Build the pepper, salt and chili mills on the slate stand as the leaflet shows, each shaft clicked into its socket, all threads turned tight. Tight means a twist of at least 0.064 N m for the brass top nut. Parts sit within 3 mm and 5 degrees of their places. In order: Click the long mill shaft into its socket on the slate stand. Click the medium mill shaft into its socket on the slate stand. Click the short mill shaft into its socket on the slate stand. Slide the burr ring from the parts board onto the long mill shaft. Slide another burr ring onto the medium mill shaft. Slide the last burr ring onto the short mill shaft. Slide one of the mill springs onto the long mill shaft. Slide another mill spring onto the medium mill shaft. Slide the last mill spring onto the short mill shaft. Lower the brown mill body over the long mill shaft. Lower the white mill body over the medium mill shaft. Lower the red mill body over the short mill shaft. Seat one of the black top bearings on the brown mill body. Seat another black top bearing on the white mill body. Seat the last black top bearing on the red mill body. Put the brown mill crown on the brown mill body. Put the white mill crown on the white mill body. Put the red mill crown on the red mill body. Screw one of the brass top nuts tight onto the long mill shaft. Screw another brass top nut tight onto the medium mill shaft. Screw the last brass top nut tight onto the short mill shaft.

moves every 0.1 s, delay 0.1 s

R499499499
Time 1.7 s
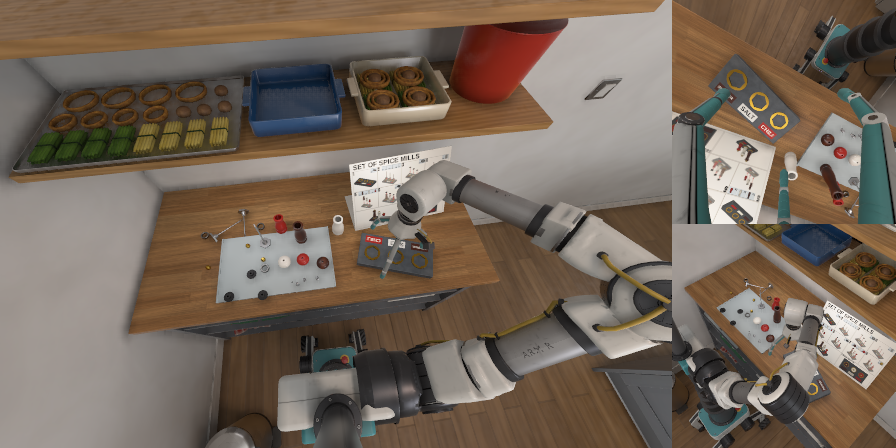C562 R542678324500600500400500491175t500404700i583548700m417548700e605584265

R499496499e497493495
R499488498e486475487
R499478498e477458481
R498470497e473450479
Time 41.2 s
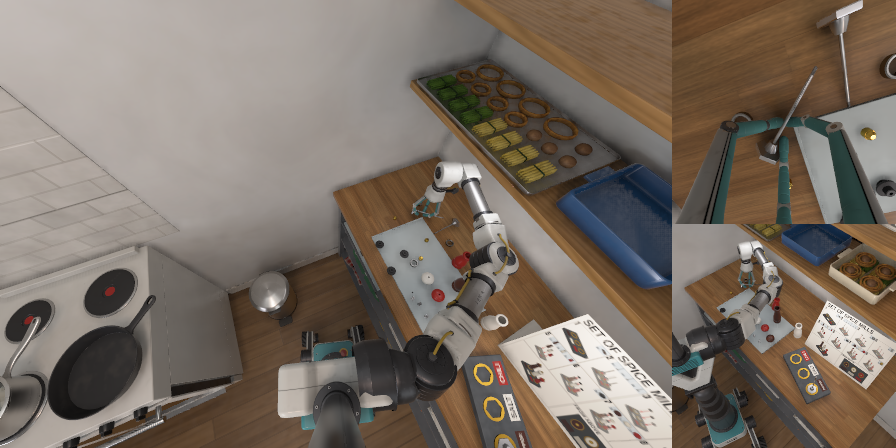C562 R601747398500600500454500411014t500493699i506504699m477513699e612671309

R492486503500522500500t500502500
R491487503500522500500
R490487503500522500500t500502500
R489488503500522500500
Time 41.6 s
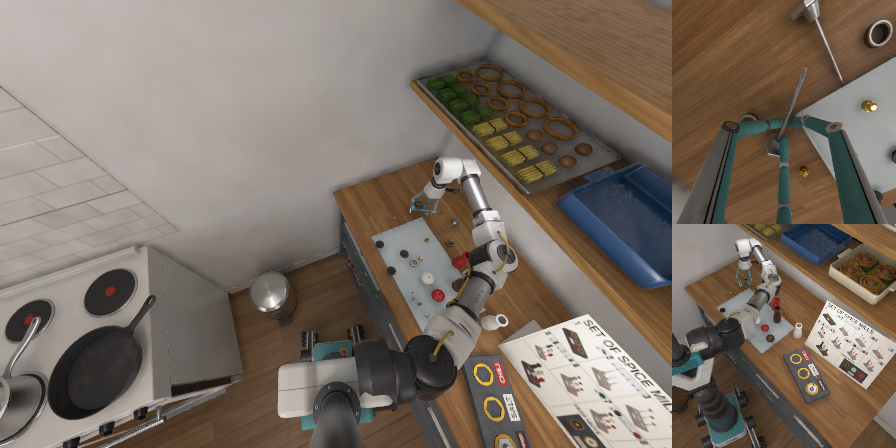C562 R599742400500600500434500425014t500494700i506504699m477514699e611670310

R489489504500519500500t500500499
R488491504t500499500
R486493504
R486495504
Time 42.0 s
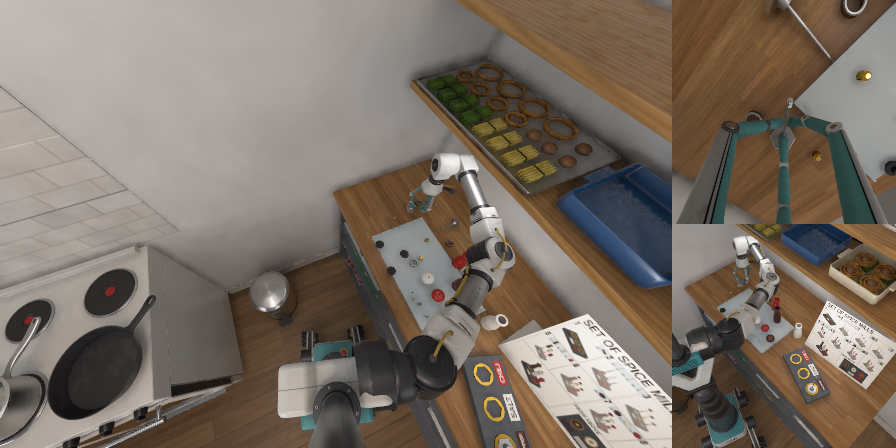C562 R596739401500600500419500442014t500494699i506504699m477513699e609669312

R486497504
R486498505
R487499504
hold
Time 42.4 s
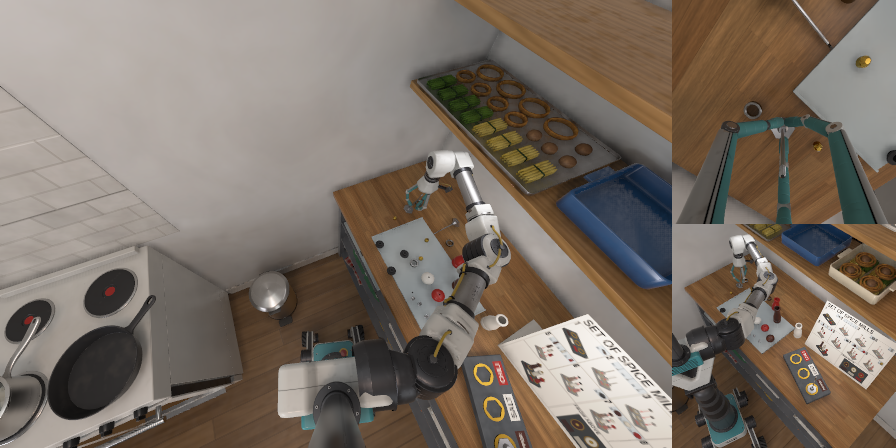C562 R591738403500600500418500442015t500493700i506504699m476513699e607669315

hold
hold
R499499499t500492500i507504500m511494501
Rt500487500i511506500m506497501
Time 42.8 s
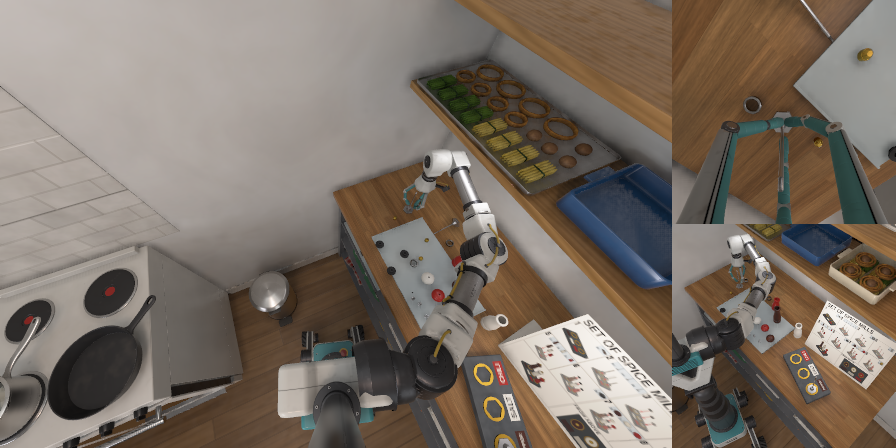C562 R589738404500600500418500442014t500493700i506504699m476513699e606669316

Rt500483500i515508500m499501500
Ri510506500
hold
hold
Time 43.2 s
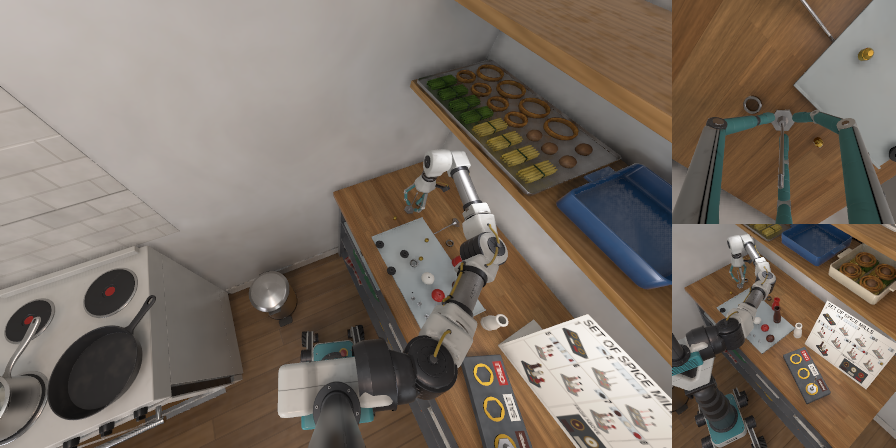C562 R589739404500600500418500442035t500476700i520512699m479512700e606669316

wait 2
R496500500t500502500i499499500m501499500
R493503503t500509497i490494497m510494497
R491506504t500503500i498499500m502499500
R491509504t500505499i494497499m506497499
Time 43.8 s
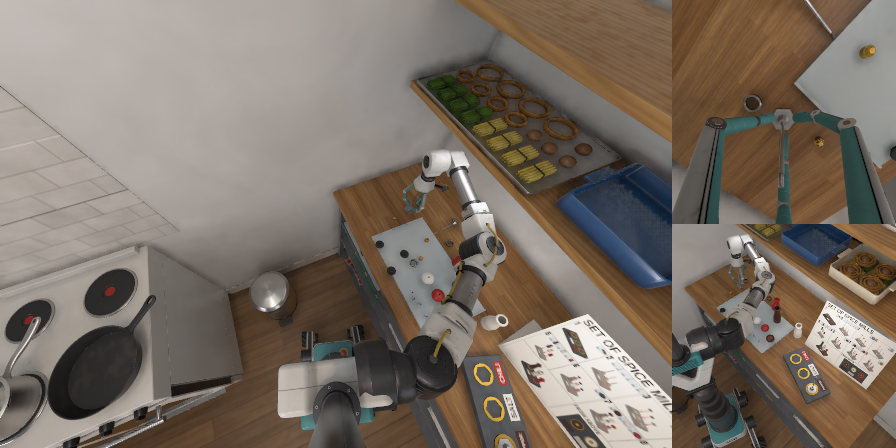C562 R588739405500600500418500442026t500480698i516509698m483510698e605669316

R494512502t500498501i503502501m497502501
R497515500i502501501m498501501
R499516499t500497501
R499514499
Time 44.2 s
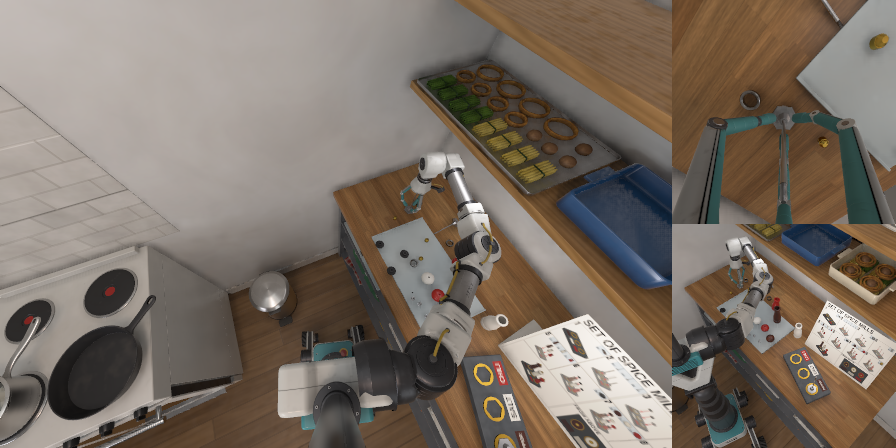C562 R587744406500600500418500442030t500479699i518511699m481511699e603671317

R499509498
hold
hold
hold
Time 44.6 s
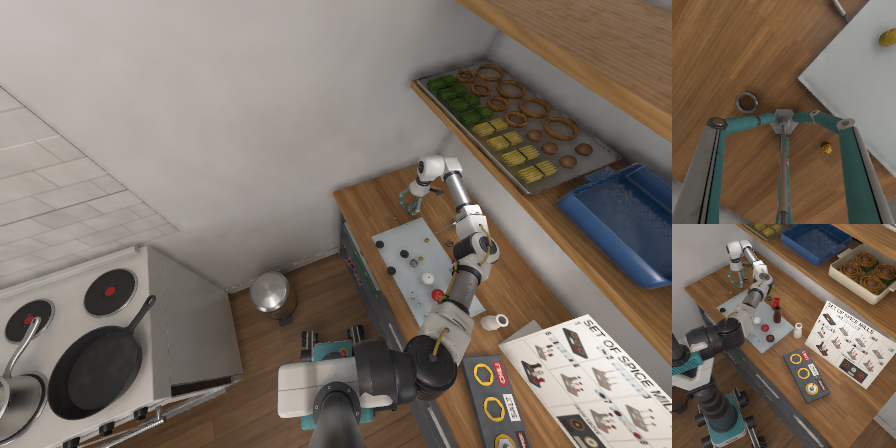C562 R587748406500600500418500442031t500478700i519511700m481511700e602672317

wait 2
Rt500505500i496497500m505497500
hold
Rt500505500i495497500m505497500
Rt500505500i495498500m505497500
Rt500505500i495498500m505497500
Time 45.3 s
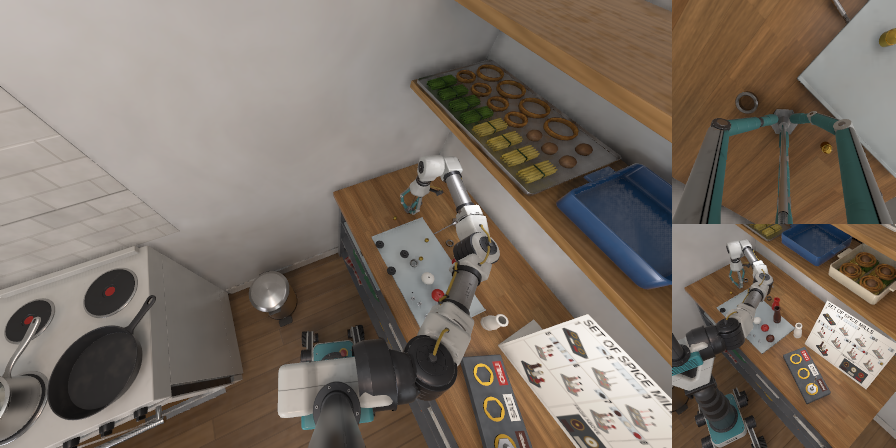C562 R587748406500600500418500442020t500483700i515508700m486508700e603672317

Rt500505500i495497500m505497500
Rt500504498i496497498m504497498
Rt500510496i488493495m512493495
Rt500516494i481489491m519489491
Rt500517493i479488490m521488490
Rt500516494i480488491
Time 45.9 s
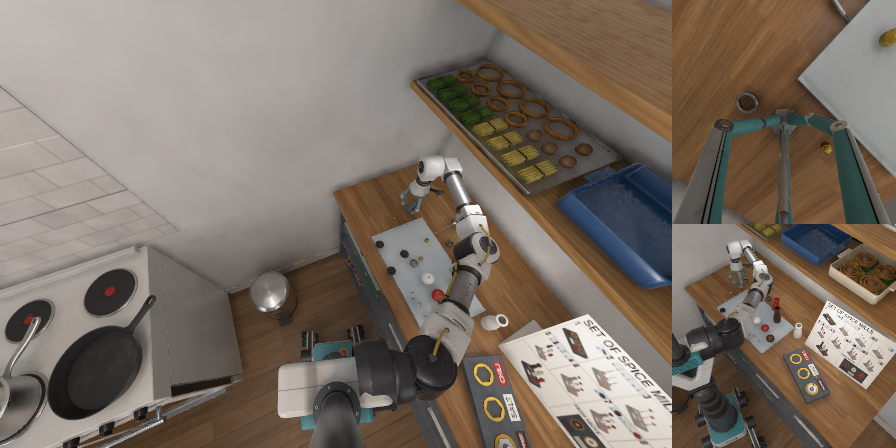C562 R587748406500600500418500442012t500488699i510507699m490507699e603672317

hold
Rm520487491
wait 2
R499488499
R498479498
R497472492500499500500
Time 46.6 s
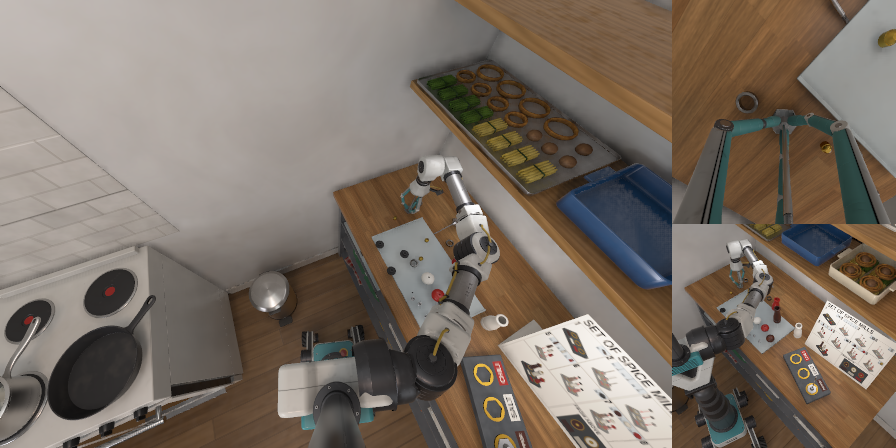C562 R587747406500600500418500442012t500488699i510507699m490506699e602672317

R495473482500497500500
R492475467500495500500
R490477454500494500500
R487481443500493500500
